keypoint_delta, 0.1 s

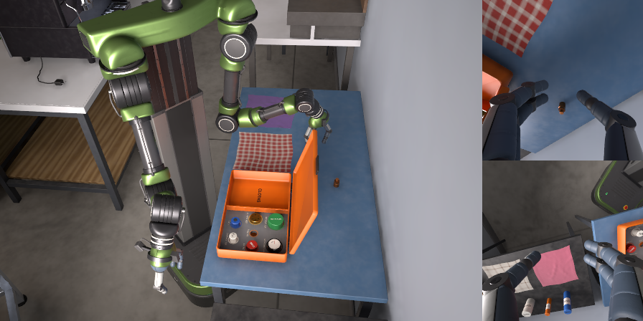R -253 1052 603, 0 100 0, 30 0 95, 66, tips 0 -42 145, 12 41 147, -12 40 146. L 276 1202 1312, 3 99 -16, 90 4 43, 43, tips 0 30 145, 12 -30 146, -12 -29 147. Base. Camera 1334, -3 70 71, 100 5 0

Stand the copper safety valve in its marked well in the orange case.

R500500500t500500500i500500500m500500500 L518518497517494484503499494t500501500i500500500m500500500 B500500500
